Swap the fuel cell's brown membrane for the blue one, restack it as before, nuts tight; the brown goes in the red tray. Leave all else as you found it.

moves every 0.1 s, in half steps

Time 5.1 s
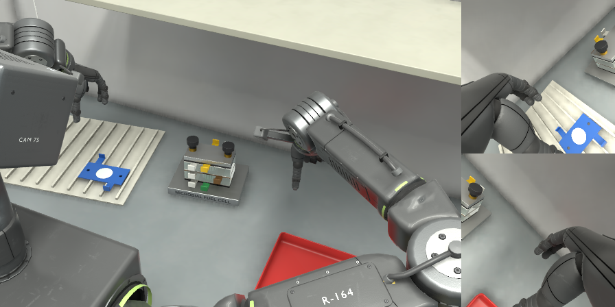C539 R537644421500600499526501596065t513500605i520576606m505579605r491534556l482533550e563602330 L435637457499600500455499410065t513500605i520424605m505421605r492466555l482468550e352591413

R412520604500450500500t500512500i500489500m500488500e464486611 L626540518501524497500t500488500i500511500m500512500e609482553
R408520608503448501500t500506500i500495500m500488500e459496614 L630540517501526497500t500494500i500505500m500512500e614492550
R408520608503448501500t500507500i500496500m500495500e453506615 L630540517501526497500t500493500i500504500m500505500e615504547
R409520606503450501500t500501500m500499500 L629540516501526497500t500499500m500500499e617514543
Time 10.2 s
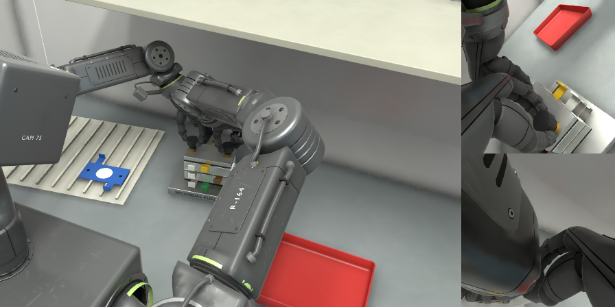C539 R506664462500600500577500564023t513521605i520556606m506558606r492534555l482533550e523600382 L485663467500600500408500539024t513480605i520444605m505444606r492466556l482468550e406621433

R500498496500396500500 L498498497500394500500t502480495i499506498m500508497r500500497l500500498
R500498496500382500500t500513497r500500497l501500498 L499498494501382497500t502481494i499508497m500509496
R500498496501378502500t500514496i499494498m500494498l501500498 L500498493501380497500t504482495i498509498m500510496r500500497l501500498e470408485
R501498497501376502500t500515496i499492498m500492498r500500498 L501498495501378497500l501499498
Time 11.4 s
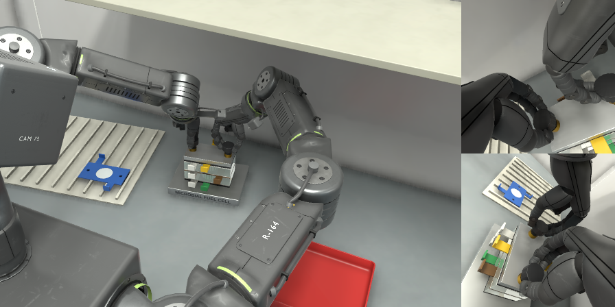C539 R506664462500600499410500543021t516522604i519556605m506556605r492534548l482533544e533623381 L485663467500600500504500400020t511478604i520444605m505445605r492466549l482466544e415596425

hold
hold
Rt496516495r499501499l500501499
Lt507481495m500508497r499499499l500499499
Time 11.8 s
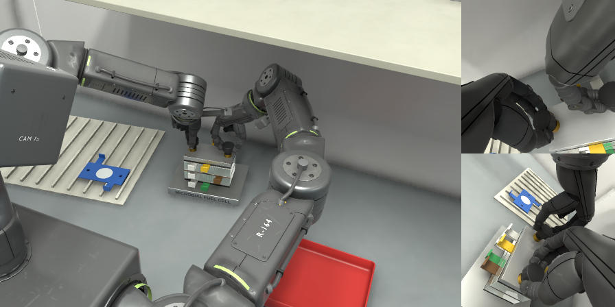C539 R506664462499600500407499536021t515523604i519556605m506556605r492535547l482534543e530623383 L485663467500600500512500401020t511478604i519444605m504446605r492466548l482466543e417596425

Rt497508498i500496499m500497499 Lt504490498i500504499m500504499r500499500
Rt501500500i500500501m500499500r501499501l500499501 Lt499500500i500501500m500501500r500501500l500500501
R499498498499522498500t500499500i500501500m500501500 L503498498500522500500t500501500i500499500m500499500r500501500l500501501
R499498498499560498500t500498500i500502500m500502500e554482462 L503498498500560500500t500501500i500498500m500498500
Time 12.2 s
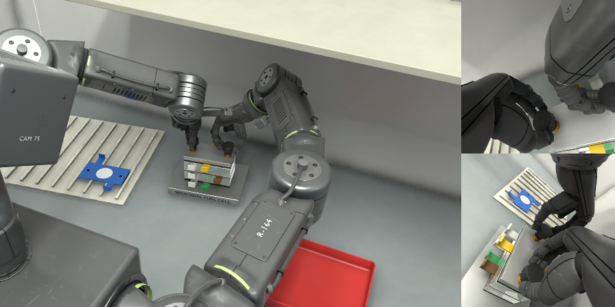C539 R506664462499600499408500538023t516521604i520557606m506557605r492535548l481534543e531623382 L485663467500600500509500400023t510480605i520443605m504445606r492466548l482465544e416596425

R498498497499594498500 L501498497500594500500t501501500i500497500m500498500e417522529
R497498495500614500500 L498498497500614500500t501502500m500498500
R496498493503620501500 L496498498500620500500m500498499
R495498496503622501500i499500500 L495498499502624499500
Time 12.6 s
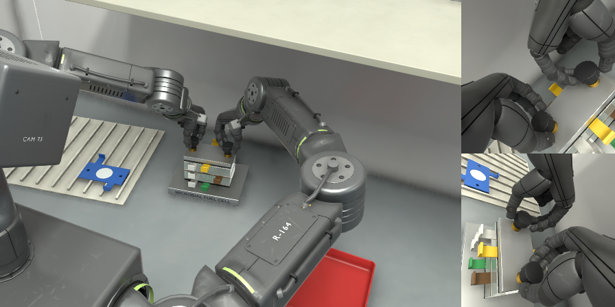C539 R506664462501600499445502584026t516520604i520559605m506558605r492534548l481534544e542615374 L485664467499600500453499412028t511481605i520441605m504442606r492466547l482466544e402600430

R495498496503622501500e480412493 L497496499501624497500m500498500r500500501
R496498498501622502500t499500500r500500501l501500501 L498496501501624497500t501500500l501500501
R499496498503624501500 L499498503501624497500
R500496500503624501500r499500502e425454538 L499498503501624497500t501499500m501500500r500500503l500500502
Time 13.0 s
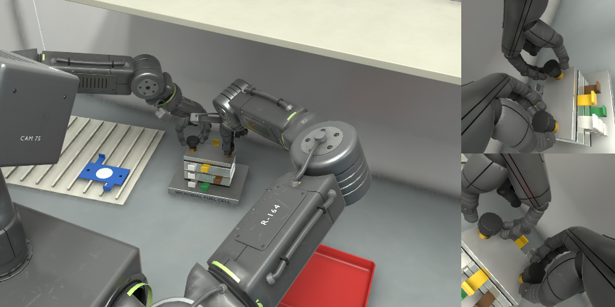C539 R505664462499600499512502599027t515520604i519559605m506559605r492534549l482534544e537602374 L485663467498600501406499465029t512482605i520440605m504440606r492466548l482466544e394611433

R502496499503626498500i501500500l500500501 L498500501498624497500r500501503l500501503
R502496499501626497500l500500501 L499500498498624497500r500500505e583552496
R499496498501604497500t499500500m500501500r500500502l500500501 L499500494500604496500r500500504
R498498497501566497500t499500500r500499502l500500501 L501498495500566496500l500500501
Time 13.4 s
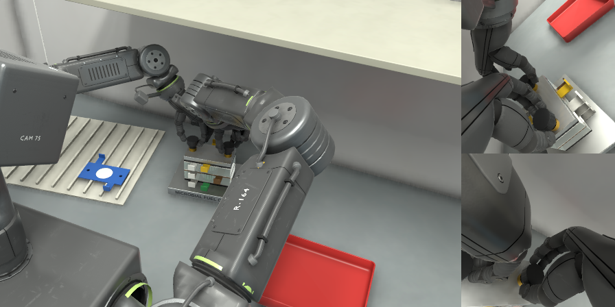C539 R506663462499600500573500568027t514519604i520559605m506559605r492534550l482534546e524598381 L485663467500600500405500533028t512481605i520440606m505440605r492466553l482467547e404621434

Rr500499502l500500501 Lr500500502l500500501
R498498497500510500500r500500502l500500501 Ll500500501
R498498497l500500501 Ll500500501
Rr500500502l500500501 Ll501500502
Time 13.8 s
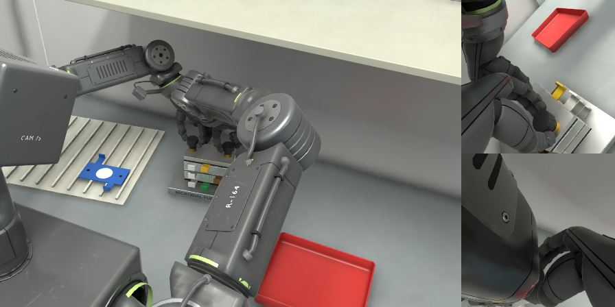C539 R506663462500600501581500558027t514519604i520559605m506560605r492534553l482534547e521599383 L485663467501600500411501545028t512481605i520440606m505440605r492466555l482467548e408622433

Rt499503500i500497500m500497500r500500503l501499503 L498498497t501497500i500503500m500503500
Rt499505500i500495500m500495500 Lt501495500i500506500m500506500
R501498497500492500500i500495500 L499498498500492500500t500495500
R501498497500460500500t500501500i500499500m499500500 L499498498501460502500t501500500i500501500m500506500
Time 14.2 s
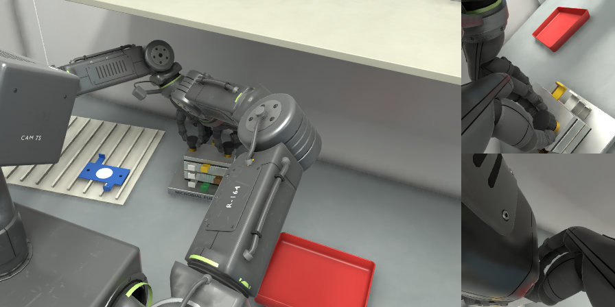C539 R506663462500600500580500560023t513521605i520556606m506557606r492534556l482533550e521599383 L485663467501600500409501542023t512479605i520444606m505444606r492466555l482467550e408622433

R501500497500422500500t500506498i499497499m499498499r500500499 L499498498501422502500t501494499i500503499m500502499
R501500497500394500500t500513496i499495498m500496498r500500497l500500498 L500498496503394501500t501488497i499506498m500505497r500500498l500500498e421452504
R501500497500382500500t500516496i499493498m500493498 L500498496502382499500t501483495i499509497m500507496
R501498497501376502500i499493498m500494498l501500498 L500498496501378497500r500500497
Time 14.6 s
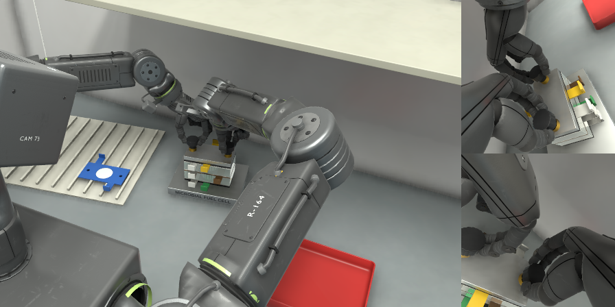C539 R505664462500600499533501594021t514522604i520556605m505557605r492534553l482533548e532600377 L485663467498600501401498484021t512478604i520444605m505444605r492467554l482467548e396615434

R501498497501376502500t499514496i499493498m500493498r500500498l501500498 L500498496500378496500m500508498l500500498e501402478
R502498499501376502500r500500498 L501498495500378496500m499508497r500500498
R502498499504376502500r500500498l500500498 L501498497501376497500t504484495r500500498l501500498
R502498499504376502500r500500498l500500498 L501498497501376497500e577440469
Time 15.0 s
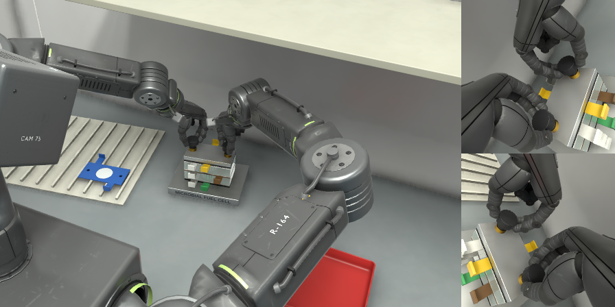C539 R505664462501600498463502593021t514522604i520555605m505556605r492534551l483533546e542610372 L485663467499600500435499424021t510478604i520445605m505445605r492467551l482467546e399599430

R502498499502376503500 L502496499502374499500t506484496m500508497r500500498l500499498
R502498499502376503500t499515496m500494498r500500498l500501498 L502496499502374499500
R500498500502380503500 L502496499503382501500r500500498l500500498
R499498498502414503500 L503498498503416501500
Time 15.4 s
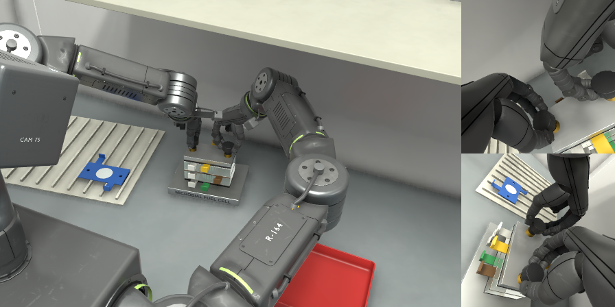C539 R506663462501600499412501548021t516522604i520556605m505556605r492534549l482534544e536622379 L485663467500600500499500400021t511479604i520445605m505445605r492467549l482466544e413594425

R497498499500452504500t496515496r500501498l500501499 L502498496501454502500m500506498r500499498l500499498
hold
hold
hold
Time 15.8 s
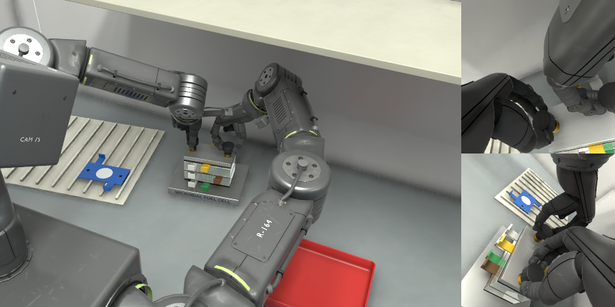C539 R506663462499600499406500535021t515522605i520556605m505556605r492534548l482534543e530623383 L485663467500600500512501401021t511478604i520445605m505445605r492466548l482465543e418595424

Rr499501499l500501500 Lt506483495m500507497r499499500
Rt498508498i499497499m500497499r500501500 Lt503492498i499504499m500504498r500499500
Rt501500500i500501500m500499500r500499500l500499500 Lt499500500i500501500m500501500r500501500
R499498498502522499500t500499500m500501500r500499500l500499500e524490486 L502498499500522500500t500501500i500499500m500499500r500501500
R499498498501560497500t500499500i500502500m500502500 L501498497500560500500t500501500i500498500m500498500e445516525
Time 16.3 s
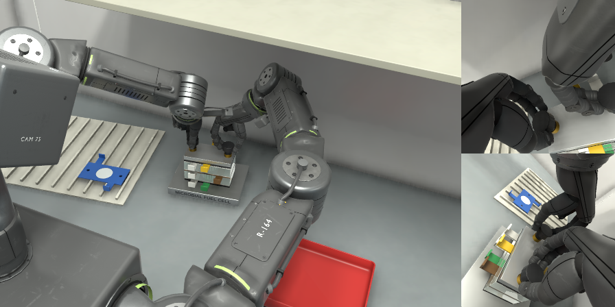C539 R506663462500600499407500538024t516520605i520557605m505556605r492534548l482534543e531623383 L485663467500600501509501400023t510480605i520444605m505444606r492466548l482465543e417595424

R498498497499596498500t499499500i500502500m500503500 L500498496500594500500t501501500i500497500m500497500
R497498495500614500500t499499500 L498498497500612500500t501502500
R495498496502622503500e538430457 L496498498499620498500i500499500
R495498496504622502500r500500501 L496498498499624498500t500501500m500498500r500500501l500500501
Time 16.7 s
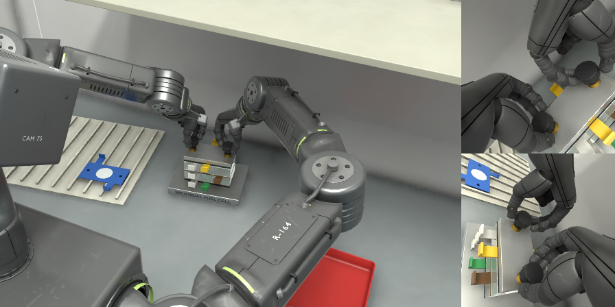C539 R506664462501600498445502584027t515519605i520559605m505559605r492534547l482534543e542615374 L486663467499600500453500412028t511482605i520442605m505441606r492466547l482465543e403599429

R497498495504622502500t499500500l501500501 L496498498499624498500t501500500m500499500r500500502l500501503
R498498497503622501500t498500500r500501504l500500503 L497498502501624497500t501499500i500499500r500500504l500501502
R499498498503624501500r500500504l500499503 L497498502501624497500l500502504
R500496500503626501500l500499505e425454538 L497498502500624496500t501499500l500500503
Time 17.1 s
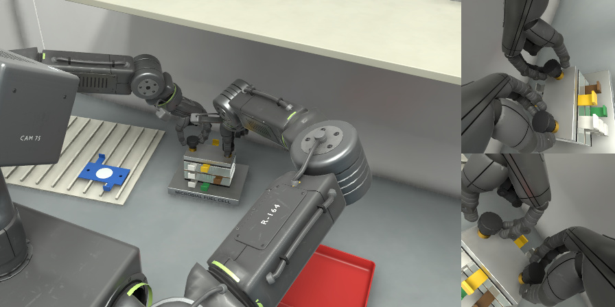C539 R506664462500600499512501599027t514519605i520559605m505559605r492534551l482534545e537601374 L485663467498600501406499465029t512482605i520441605m505440606r492466551l482466545e394610433

R500496500502626499500 L497500499498624497500r500499503l500500503
R500496500502626499500r500500502 L499500498498624497500r500499503l500500502e584556498
R499496498501604497500t499500500 L501500495500604496500r500500504
R498496497501566497500i500501500r500500502l501500501 L501498495500566496500r500500502
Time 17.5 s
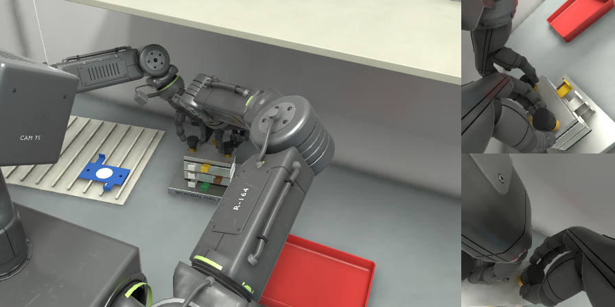C539 R506663462499600500573500568028t513519605i520559605m505559605r492534553l482533549e524598381 L485663467500600500405500533028t512481605i520440605m505440606r492466554l481467549e404621434

Rr500500502 Ll501500501
hold
hold
Rr500500501
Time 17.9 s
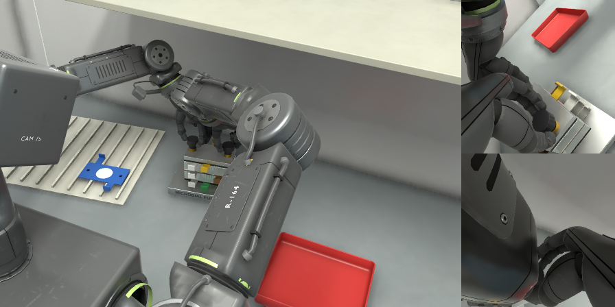C539 R506663462500600500581499558028t513519605i520560605m505559605r492534555l482533550e520598383 L485663467501600500411501545028t512481605i520440605m505440606r492466555l482467549e408622433

Rt500504500i500497500m500497500 Lt500497500i500502500m500504500
R501500497t500506500i500495500m500495500 Lt500494500i500505500m500506500
R501500497500492500500t500506500m500495500 L501498497500494500500
R501500497501460502500t500501500i500495500m500499500 L501498497501460502500t501500500i500505500m500501499
